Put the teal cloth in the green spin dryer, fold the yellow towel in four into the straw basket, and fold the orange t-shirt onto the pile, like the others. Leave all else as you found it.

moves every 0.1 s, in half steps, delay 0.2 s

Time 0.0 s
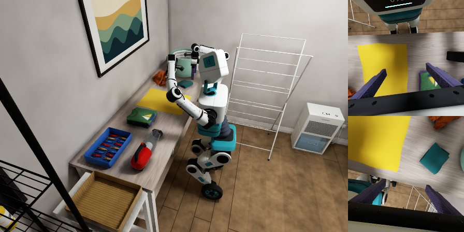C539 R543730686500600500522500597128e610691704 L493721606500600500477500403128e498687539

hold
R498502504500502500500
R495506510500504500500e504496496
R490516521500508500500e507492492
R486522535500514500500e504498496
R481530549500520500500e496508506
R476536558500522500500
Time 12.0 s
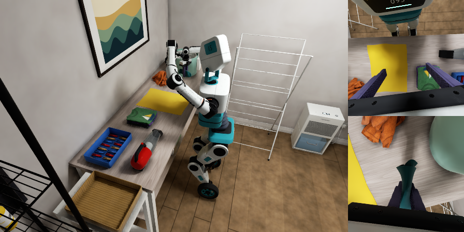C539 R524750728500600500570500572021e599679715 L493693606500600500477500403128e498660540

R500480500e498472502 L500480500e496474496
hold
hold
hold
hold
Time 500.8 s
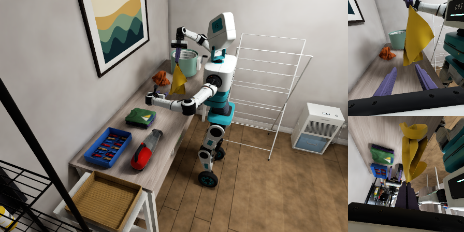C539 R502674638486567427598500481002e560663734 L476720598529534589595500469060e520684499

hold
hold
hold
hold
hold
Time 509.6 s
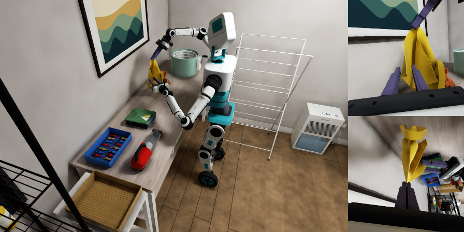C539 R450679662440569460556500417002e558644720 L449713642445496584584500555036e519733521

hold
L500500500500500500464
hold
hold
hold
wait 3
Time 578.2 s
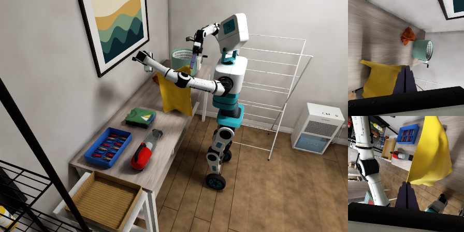C539 R529669598473570434509570571002e584632707 L464674616526563573505424565002e511660540

R514502477493504491500 L512484501505514516500
R509500485494504494500 L508488501503510510500
R507500490496502496500 L506492500502506506500
hold
hold
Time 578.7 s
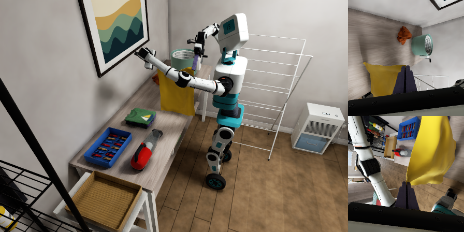C539 R532670593476568431517573566002e583632706 L467671616526564572521423561002e512659539

hold
hold
hold
hold
hold
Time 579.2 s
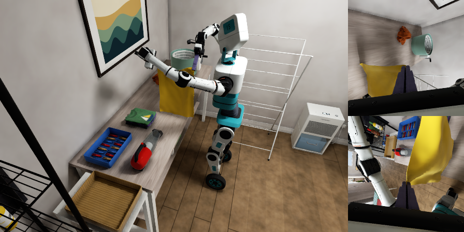C539 R533670593476568431517573566002e583632706 L467671616526564572522423560002e512658539

hold
hold
hold
hold
hold
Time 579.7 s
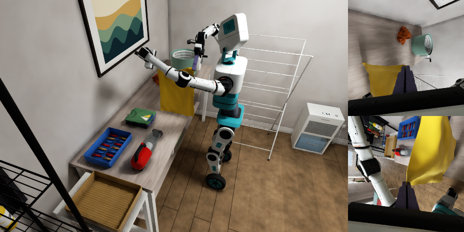C539 R533670593476568431517573566002e583632706 L467671616526564572522423561002e512658539

hold
hold
hold
hold
hold
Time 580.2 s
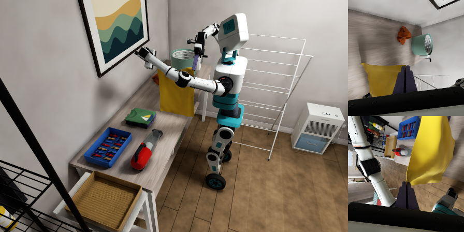C539 R533670593476568431517573566002e583632706 L467671616526564572522423561002e512658539

hold
hold
hold
hold
hold
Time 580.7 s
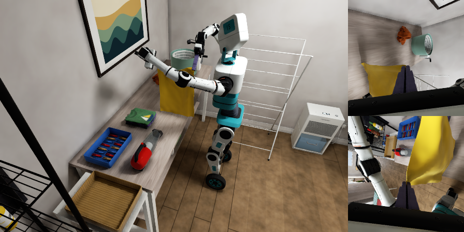C539 R533670593476568431517573566002e583632706 L467671616526564572522423561002e512658539

hold
R500502502 L500504504
R502506506502502498500 L502508506500500502500
R503512512 L503512510
R507518515504502498500 L503518514
R509524521504502498500 L504526522498502502500
R508528525506500496500 L506530526
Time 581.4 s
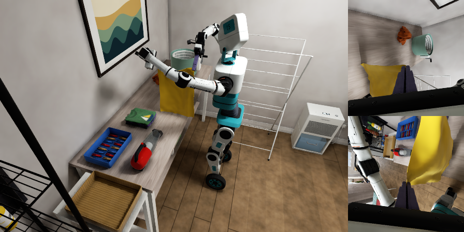C539 R533672595476570432518572567002e584632707 L467673618525565572522424561002e511660538

R510530527506500496500 L508532531496500502500
R510532529506502496500 L506530530
R512530531506502496500 L508528531496500502500
R512528533508500497500e515502517 L510528533496500502500
R512526535508500497500 L512528535496500502500
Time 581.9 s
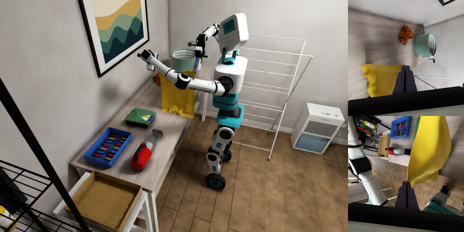C539 R536680601477573436521568570002e586634712 L469681625525567570523426563002e510662539

R514526535508502497500 L512526533496500502500
R514526535508502497500 L512524535496500502500
R512524535508500497500 L514524535496500502500
R512526535506500496500 L512524535496500502500
R514526535506500496500 L512526535496500502500e499496514
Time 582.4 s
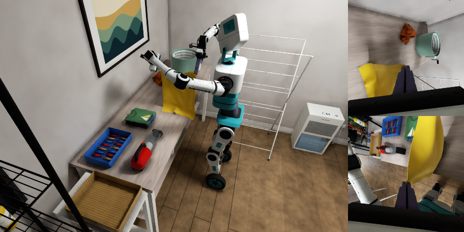C539 R539687611478578442523562575002e590635717 L472688635524570567524429566002e509663542

R513524537508502497500 L512526535496500502500
R511524537508502497500 L514522535
R512524535508500497500e517504515 L512524533496500502500
R512526535508500497500e517504513 L512524535496500502500
R514524535510500497500e515506513 L513524537496500502500
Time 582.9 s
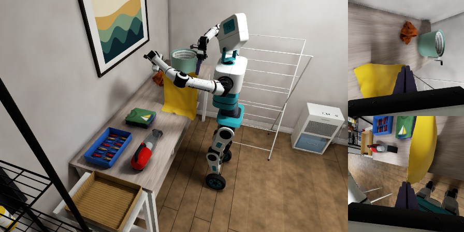C539 R543694621481583447525556579002e594638722 L476696645523573564526432569002e509663546

R514524535510500497500e513506513 L514524535496500502500
R511522537510500495500e513504513 L512522535
R513524537510500495500e513504511 L512522535498500502500
R513522537510500497500 L511522537498500502500
R513522537510500497500 L513522537496500502500
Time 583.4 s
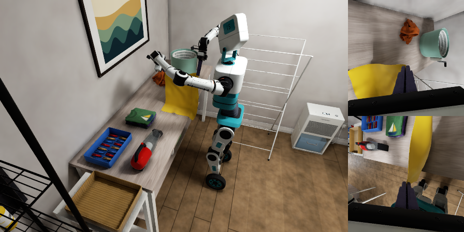C539 R546700630484587454527549583002e598640725 L479701654522575562526434570002e508664553

R513522537512500497500 L513522537
R512522535512500497500 L511522537498500502500
R512522535510500495500 L512522535498500502500
R513522537510500495500 L514522535496498502500
R513522539510500497500e515502509 L513522537
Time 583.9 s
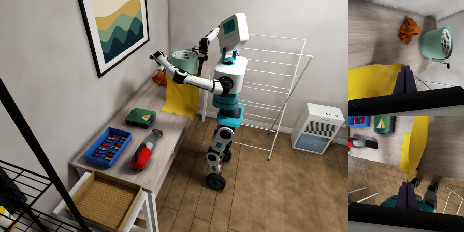C539 R550706640486592463528540587002e601642728 L483707664522577560527436572002e508665561

R513522537510500497500 L511522537498500502500
R513522537512500497500 L513522537498500502500
R513522537512500497500 L513522537498500502500
R513522537512500497500 L511520537498500502500
R513522537510500495500 L511520537
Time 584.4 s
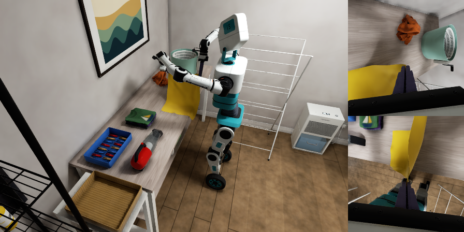C539 R553712650489595472529530591002e604643731 L486714674520579558528439574002e508666570

R511520537510500495500 L514520535498500502500
R512518535510500497500 L512520533
R510516529510500499500e512500503 L510516529498500500500
R508514523508500499500e510498501 L508514525
R507510517506500496500e504498500 L505508516
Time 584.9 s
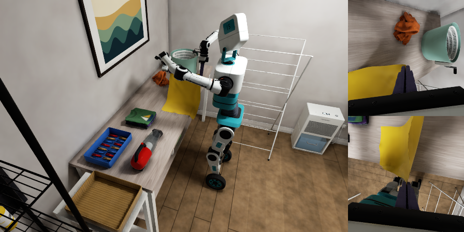C539 R557718660493598480530521593002e607645733 L490719683520580556528440575002e510668579

R503504510 L501506510500500502500
R500502504
hold
hold
hold
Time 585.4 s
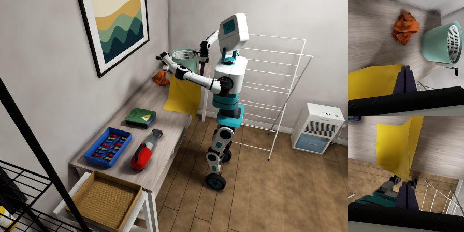C539 R558720663494599484530517594002e607645733 L491721687519581556529441575002e511669582

hold
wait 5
R500498498
R498494494498500502500 L498494494
R495488488496500502500 L497488488500500498500
R492480477494500502500 L492478477502500498500
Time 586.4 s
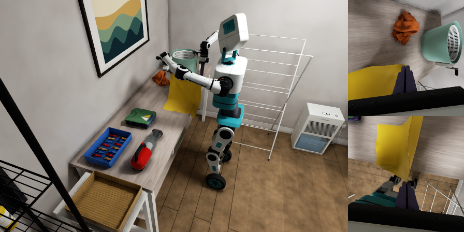C539 R558719663494598484530517594002e608645733 L491721686519581556529441575002e511669581

R486472469490500503500 L486470469504500498500
R485466463488500505500 L485466463504500498500
R485464461488500505500 L485464463504500496500
R483464461488500505500 L485462463504500496500
R481464459486500503500e493490491 L483462461504500498500
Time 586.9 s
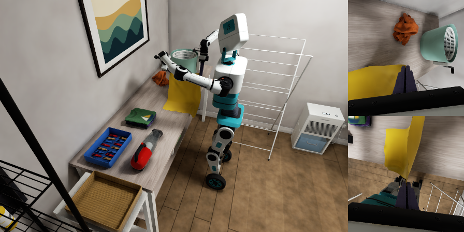C539 R555712655491597476530526592002e606644732 L488714679521579558527438574002e509667573

R483464461486500503500e495490492 L483464459504500498500
R483462461486500505500e494492494 L483462461506500498500
R483462461486500505500 L485464461504502498500
R483464459486500505500 L485464461504502496500
R483464461486500505500 L483462461504500496500
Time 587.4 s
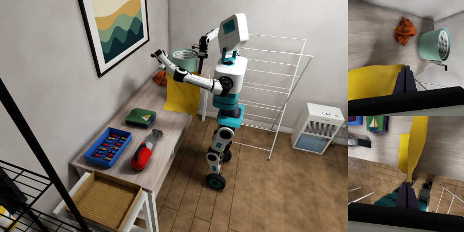C539 R550702645487592464528538588002e603641729 L483703668522575562526434571002e508664563

R483462461486500505500 L483462461504500498500
R483464459488500505500 L483464461504500498500
R481466459488500505500 L481466461504500498500
R479466458488500505500e487490487 L481466461504500498500e504488478
R479466460488500505500e487488485 L479468460504500498500e505488482
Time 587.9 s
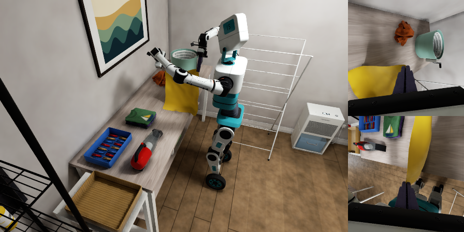C539 R545692634483587453526550583002e599640726 L478693657524572565524431568002e508663556

R479466458488500505500e485492485 L479468460504500498500
R479468458488500505500e483494485 L477468458504500498500
R477468458488500505500e481494485 L479468458504500498500
R477468460488498505500e481494485 L479468458504500498500
R479468460488498503500 L479468460504500498500
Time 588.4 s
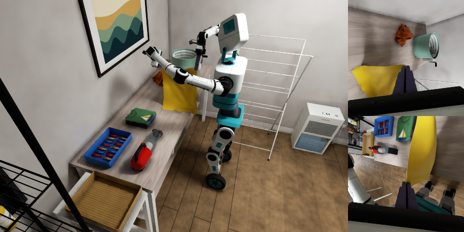C539 R539683622479580444524560577002e594637721 L472684646525569568523428565002e509660552

R479468458488500505500 L479468460504500498500
R479468458490500505500 L479468458504502498500
R479468458490500505500 L479468458504502498500
R477472458490500503500 L479474458
R479480456490500503500e467508480 L481482457502500500500
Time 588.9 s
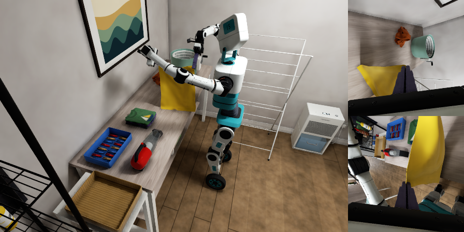C539 R533674611477573436521568570002e589635716 L466675635526566571522425562002e510658553

R483490457e467508478 L483492457
R487502461e476500476 L485502463
R491516479e489498485 L493516481498500500500
R500530502504500500500e498502500 L502530502496500500500
R509536521506500498500e503504510 L507538521496500502500
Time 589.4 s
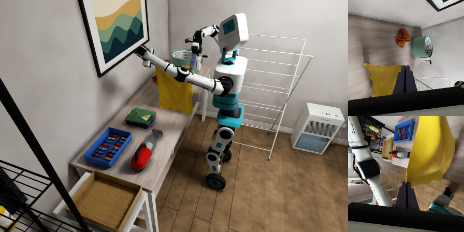C539 R528672600476570432520572567002e582636710 L461673624526565572522424561002e510658554

R512540533508500497500e509506517 L510540531496500502500
R513540539510500497500 L513540537496500502500
R513536541510500497500 L513536541496500502500
R515534543510500495500 L515534543494500504500
R517534543510500495500 L515534543
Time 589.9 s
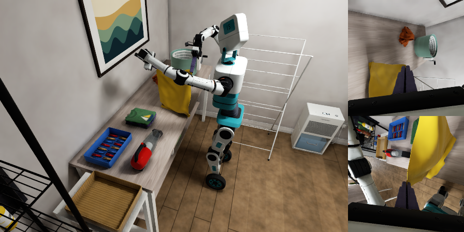C539 R531682607477574437521567572002e584638715 L464683631525568569523427564002e509662550

R515534545510502497500 L515532543496500502500
R515532543508502497500 L515532543494498502500
R517532545508500495500e521506519 L515532543494500502500
R517532545510500495500e521504517 L515532543496500502500
R515532543510500497500e517506517 L515532545496500502500
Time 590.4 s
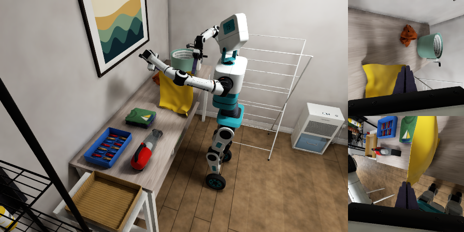C539 R535691619480580444524560577002e589640721 L468692643524572565524431568002e508664554

R515532545512500497500 L515530543496500504500
R515530547512500495500 L517528545496500502500
R517528545512500495500 L517528545496500502500
R517528545514500495500 L515528545
R517528547514500495500 L515528545498500502500
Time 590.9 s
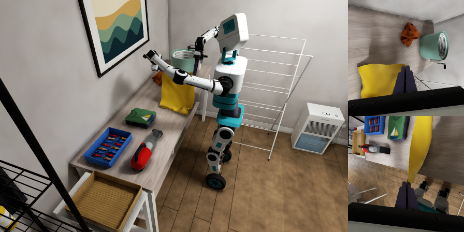C539 R540700633483587453526550583002e594643726 L473701656523576561526434571002e507665561

R517528545514500495500 L515528545498498502500
R517530545514500495500e517500509 L517528547498498502500
R515528547514500495500e519500509 L517528547498500502500
R515528547514500495500e517504511 L515528545
R517528547514500495500e515506511 L515528545498500500500
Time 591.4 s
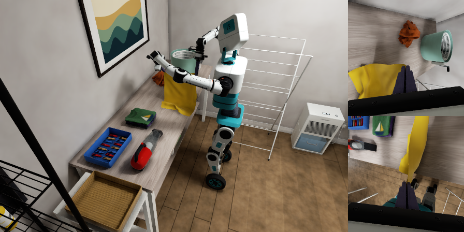C539 R544707644487592463528539588002e598644729 L477708668522577560526436572002e508667569

R517528547514500495500e515504509 L517528547
R517526547514500495500 L517526547
R517526545514500495500 L517526547
R515526545514500495500 L515524545
R515524541512500495500 L513524541
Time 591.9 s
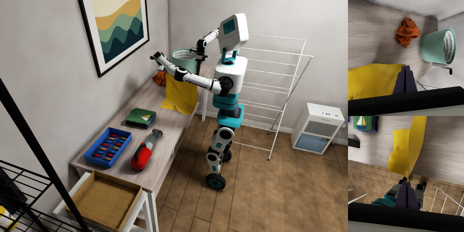C539 R549715657491596475530526592002e602646732 L482716680522578559526437573002e510671580

R512518531508500497500 L510518529
R507510519506500498500 L507510519
R503504508 L501504508
L500502502
hold
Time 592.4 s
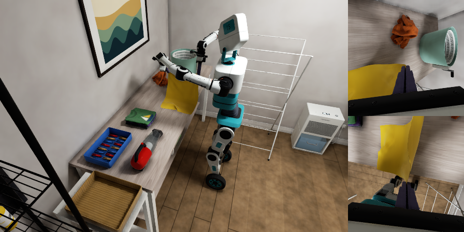C539 R551719665494598483530518594002e604648734 L485721689522578559526437573002e512674587

hold
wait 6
Re487522509
Re479542517
Re477550516
Re477552514
